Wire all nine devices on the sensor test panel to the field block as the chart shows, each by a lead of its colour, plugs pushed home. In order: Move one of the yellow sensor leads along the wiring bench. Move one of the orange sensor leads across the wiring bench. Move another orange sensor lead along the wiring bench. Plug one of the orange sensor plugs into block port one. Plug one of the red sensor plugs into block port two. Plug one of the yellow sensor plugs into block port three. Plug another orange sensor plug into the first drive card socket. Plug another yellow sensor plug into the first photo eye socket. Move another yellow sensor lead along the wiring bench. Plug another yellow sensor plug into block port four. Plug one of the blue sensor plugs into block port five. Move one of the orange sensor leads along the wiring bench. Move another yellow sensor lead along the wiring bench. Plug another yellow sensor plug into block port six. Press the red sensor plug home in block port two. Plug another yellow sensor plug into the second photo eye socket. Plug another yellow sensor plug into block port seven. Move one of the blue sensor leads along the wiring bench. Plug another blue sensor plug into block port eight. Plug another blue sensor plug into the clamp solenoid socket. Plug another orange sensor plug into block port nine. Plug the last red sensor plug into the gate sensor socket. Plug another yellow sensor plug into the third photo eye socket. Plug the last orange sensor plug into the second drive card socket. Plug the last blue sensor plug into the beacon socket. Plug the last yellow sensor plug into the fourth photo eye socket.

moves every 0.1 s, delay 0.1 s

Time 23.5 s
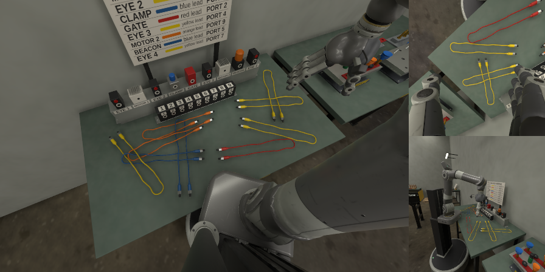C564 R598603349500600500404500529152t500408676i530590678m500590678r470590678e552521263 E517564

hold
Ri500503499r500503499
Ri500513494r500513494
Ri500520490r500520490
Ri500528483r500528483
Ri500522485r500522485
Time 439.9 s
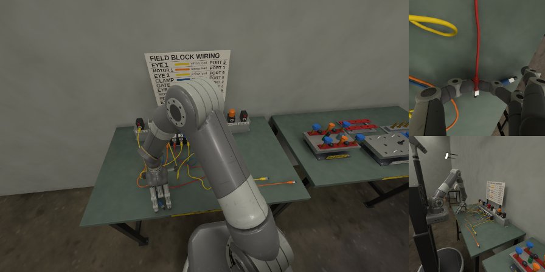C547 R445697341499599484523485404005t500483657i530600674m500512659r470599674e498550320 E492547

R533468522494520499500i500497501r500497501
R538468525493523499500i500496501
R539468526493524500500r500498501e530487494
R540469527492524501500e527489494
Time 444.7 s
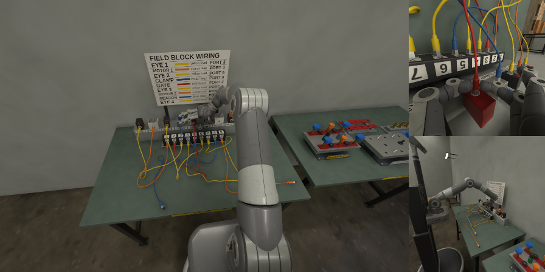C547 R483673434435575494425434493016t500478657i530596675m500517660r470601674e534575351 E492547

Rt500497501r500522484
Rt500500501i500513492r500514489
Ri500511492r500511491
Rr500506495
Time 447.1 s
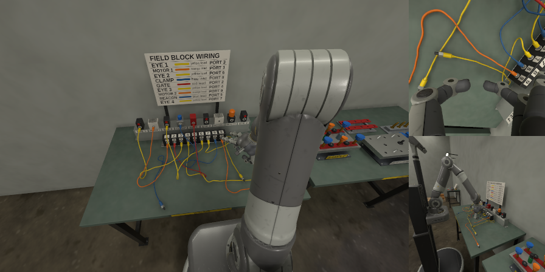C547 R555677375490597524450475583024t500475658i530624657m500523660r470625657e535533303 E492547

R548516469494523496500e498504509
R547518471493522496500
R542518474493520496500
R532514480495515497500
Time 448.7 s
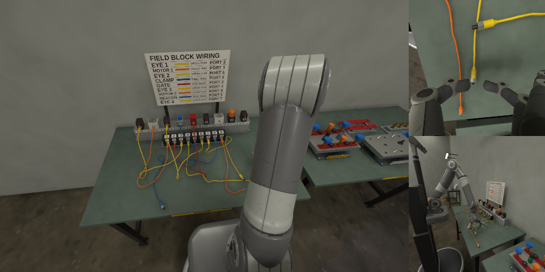C547 R581695358504599512491488599024t500475658i530624657m500523660r470625657e541541318 E492547

R500522500
R499516500
R500511499
R500507499
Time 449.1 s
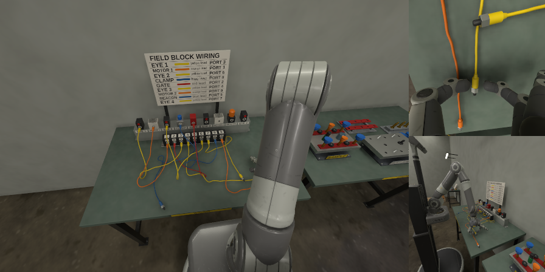C547 R581703357504599512491488599024t500475658i530624657m500523660r470625657e547545323 E492547

R500504500
hold
hold
hold
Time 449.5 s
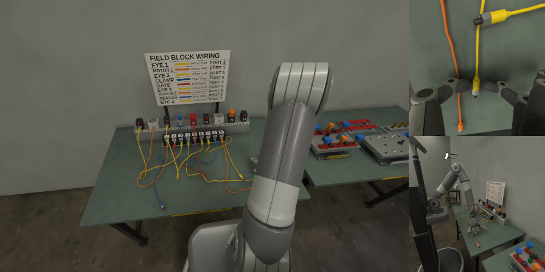C547 R581704357504599512491488599024t500476657i530624657m500523660r470625657e547545323 E492547

Rt500503501m500496500
Rt500504501m500495500
hold
R500502501t500504500m500495500
Rt500504500m500495500
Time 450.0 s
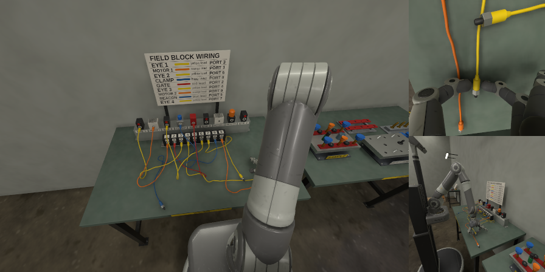C547 R581704357504599512491488599017t500478658i530624657m500518660r470625657e547545324 E492547

Rt500498500m500495500
Rm500495500
Rm500495500
Rm500495500
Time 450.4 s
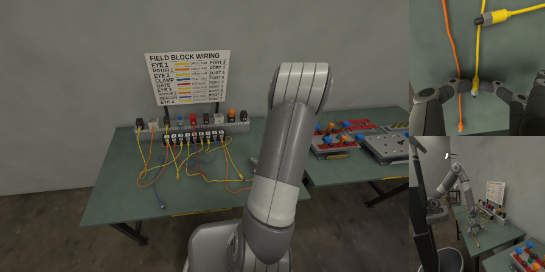C547 R581704357504599512491488599011t500478657i530624657m500513660r470625657e548545323 E492547

Rt500503500m500496498r500499501
Rt500510497i500497503m500488492r500496503
Rt500515494i500493506m500481487r500493506
Rt500515494i500491508m500480487r500493506
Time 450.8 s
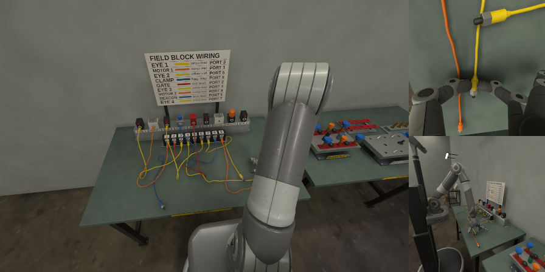C547 R581704357504599512491488599007t500480657i530623659m500510659r470622659e548545323 E492547

Rt500512495i500492506m500483490r500492506
R500500501i500493505r500492506
R499496499502500500500t500512494i500496503m500481489r500492506
R498490495503499500500t500513494r500492505
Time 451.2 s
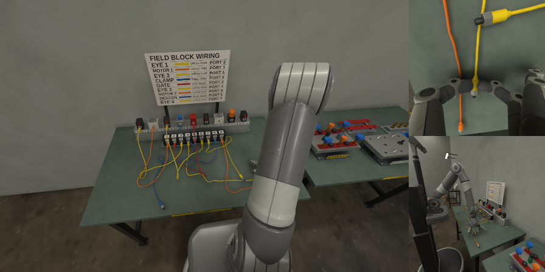C547 R581704357504599513491488599006t500481657i530609669m500510659r470613667e548544322 E492547

R495480489505496501500i500502499m500479487
R492470485506493501500t500514493i500501499r500496502
R486463487505489501500m500478486r500495503
R478459494505485502500t500514492i500499501m500477485r500493503
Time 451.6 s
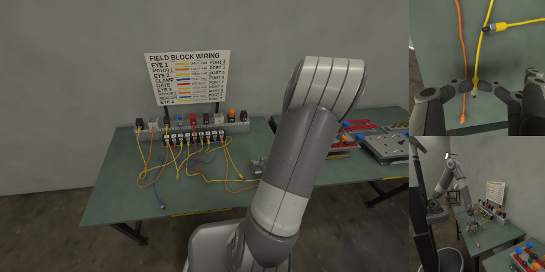C547 R578693352502598520483480597005t500482657i530609669m500510660r470606671e548534305 E492547

R471457505505483502500i500496503r500494503
R467457514506480503500r500495502
R464459521506479504500i500499501r500495502
R463463525505478504500
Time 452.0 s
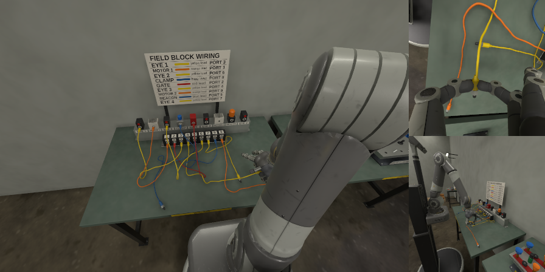C547 R565674356492595529458471586005t500482657i530606671m500510660r470598675e541527285 E492547

R461473530505477505500
R459484536506477506500
R457493541505476506500
R456498543505476507500
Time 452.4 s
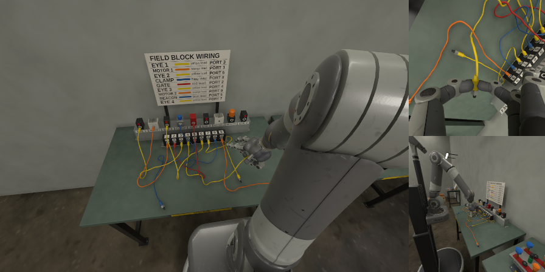C547 R547664370476592531433461564005t500482657i530606671m500510660r470595676e539528288 E492547

R457502545504476507500e501514546
R459505546504476507500e501518550
R460507548503476507500
R462508549502477507500
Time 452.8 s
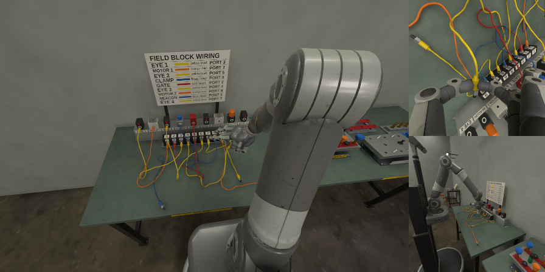C547 R529665390458588523419452534005t500482657i530606671m500510660r470595676e540536309 E492547

R463510549502477507500
R463511548501477507500
R466511547501479507500
R472511544501484507500
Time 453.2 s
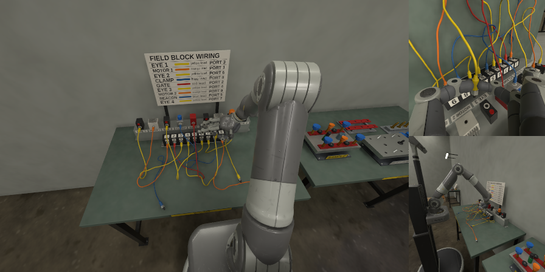C547 R512669411444582506418444503005t500482657i530606671m500510660r470595676e542552333 E492547

R481510538500490507500
R489510531500495507500e503536528
R495508522500498505500
R497505514500500503500
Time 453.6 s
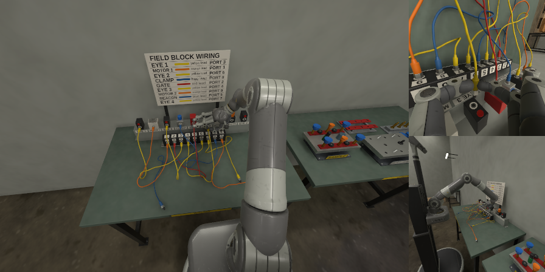C547 R505673426436577497424436492005t500482657i530606671m500510660r470595676e544568345 E492547

R499502507501501502500
hold
hold
hold
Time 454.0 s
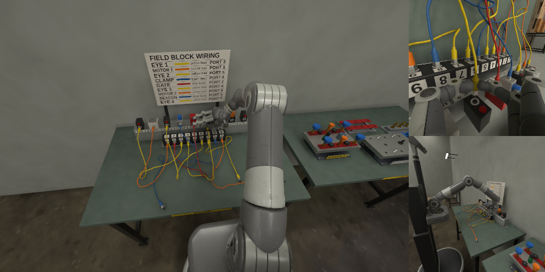C547 R504673429434575498425434492005t500482657i530606671m500510660r470595676e544569347 E492547

R500499502499500500500
R500499504498499499500
R499499506498498499500
R498498507498498500500
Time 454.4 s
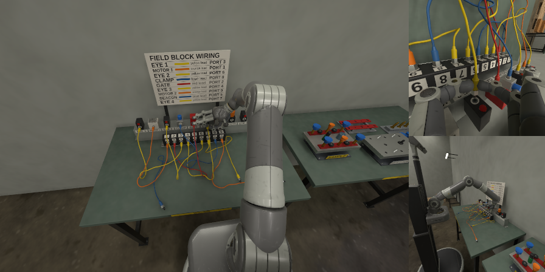C547 R504673430435576496425435492005t500482657i530606671m500510660r470595676e544572348 E492547

R498499506498499500500
R498501506
R498501507
R498501507
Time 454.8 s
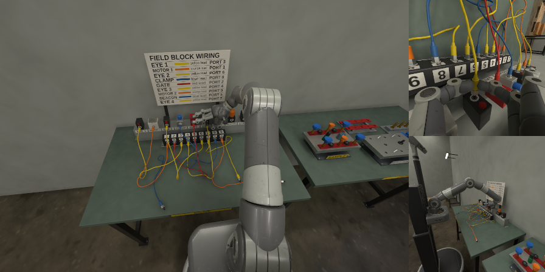C547 R504673433435576493425435492005t500482657i530606671m500510660r470595676e543575351 E492547

R499500508
R499500509
R499500510
R498500509
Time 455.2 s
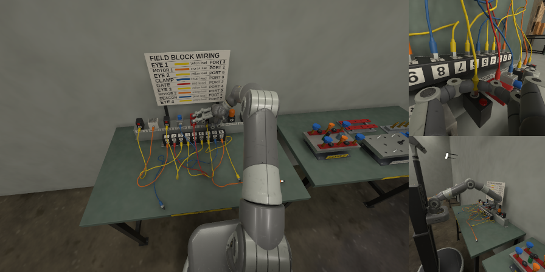C547 R503673436435576493425434493005t500482657i530606671m500510660r470595676e543578352 E492547

R498500508
hold
hold
hold
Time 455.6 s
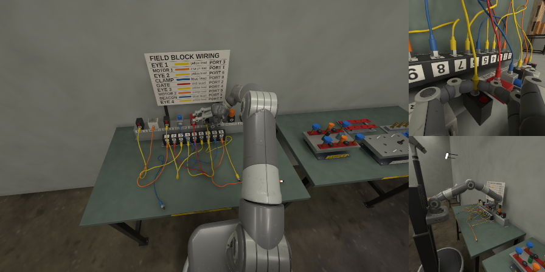C547 R503673437435576493425435493005t500482657i530606671m500510660r470595676e543578353 E492547

hold
hold
R499500503
R499501500t500511494m500482489
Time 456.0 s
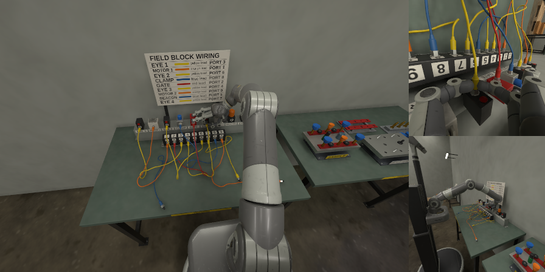C547 R503673437435576494425435493005t500482657i530606671m500510660r470595676e543578353 E492547

R499501500t500504498i500501500m500493497
R499501500t500499500m500501500
Rt500498500m500502500
Rt500497500i500500501m500503500
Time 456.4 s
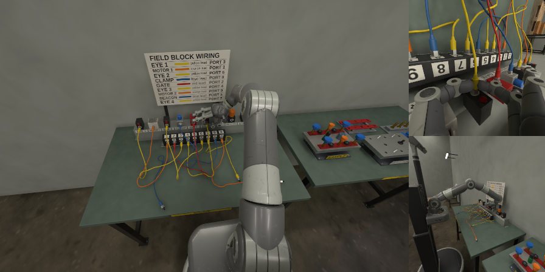C547 R504673436435576494425434492006t500481657i530606671m500511660r470595676e543577352 E492547

Rt500496500i500498502m500504500
Rt500491501i500508494m500512500r500514493
Rt500491501i500512491m500510500r500517491
Rt500496501i500510493m500506500r500520488
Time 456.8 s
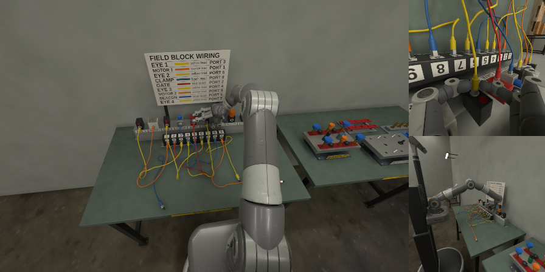C547 R503673436435576493425434492021t500475658i530609670m500519660r470602673e543578352 E492547

Rt500502500i500511491r500516489
Ri500509493r500513490
Ri500505495
R500499499i500505496r500504496
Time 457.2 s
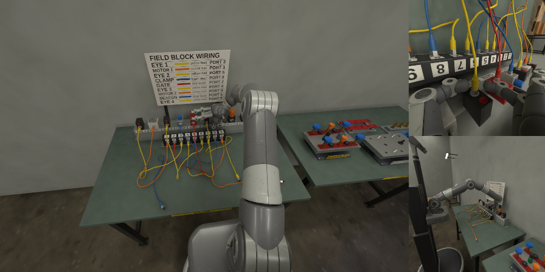C547 R503673436435576493425434492025t500474658i530621660m500523660r470621660e543578352 E492547

R502498497r500502498
R504495495
R507490489500500498500
R509487482500500495500
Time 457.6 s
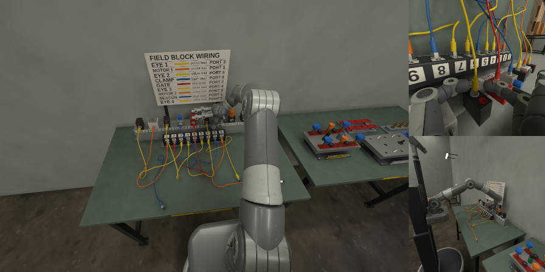C547 R505672434435576493425435493024t500475658i530625657m500523660r470624657e543574349 E492547

R511486473501502492500
R515487467501505490500
R524493464500510490500e491458466
R534501465500516491500e494463466
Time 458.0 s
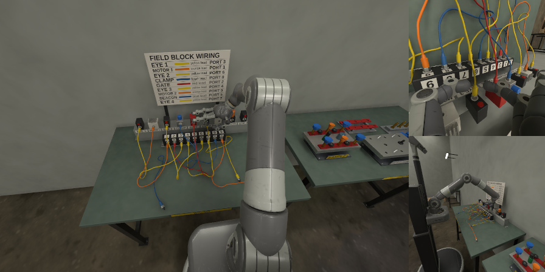C547 R511666422445583499417445497024t500475658i530625657m500523660r470624657e541556336 E492547

R540506466499520492500e498468467
R543508467499522493500e501474469
R544508467499522493500e501478471
R545508467498523493500e500481473
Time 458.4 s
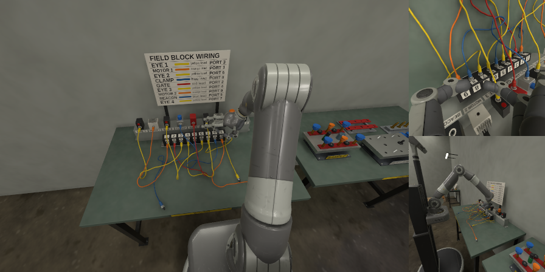C547 R529670407456589514415454525024t500475658i530625657m500523660r470624657e541543322 E492547

R545506467498523494500e499483475
R544506467497523494500
R544506467496523493500
R545505467496522493500
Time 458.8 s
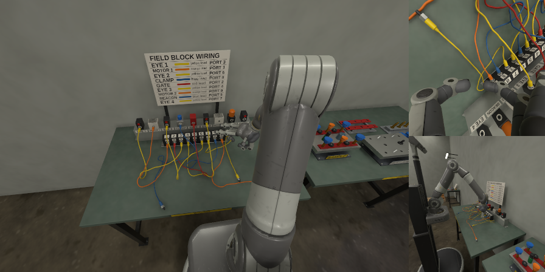C547 R550673392472593524426463556024t500475658i530625657m500523660r470624657e540537312 E492547

R545505467496522494500
R545506467495523495500
R544508467494523495500
R544509468494522495500
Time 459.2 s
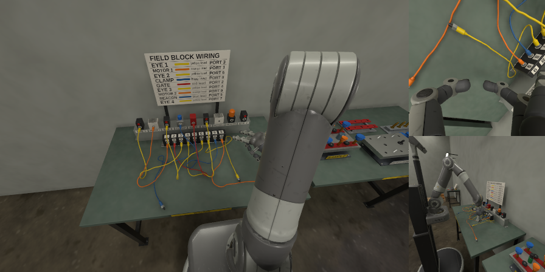C547 R568675378486596526445471578024t500475658i530625657m500523660r470624657e541534307 E492547

R544512469494522496500
R544516469494522497500
R541518470494521497500
R537517472494519497500
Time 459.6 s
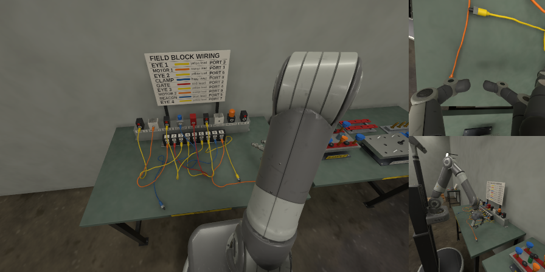C547 R590681362500598519478482596024t500475658i530625657m500523660r470624657e544536310 E492547

R528512479495514498500e502510518
R518507487497509499500
R509504494498504499500
hold
